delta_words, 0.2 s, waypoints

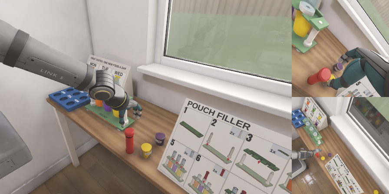R -49 356 428, 0 100 0, 64 0 77, 55, tips 12 6 104, 18 73 106, 3 73 105. Base. Camera 532, 2 51 86, 100 -4 0

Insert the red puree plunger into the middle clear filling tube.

R left 1 down 23 away 1 ccw 2 close 1t500500500i500500500m500500500 B500500500
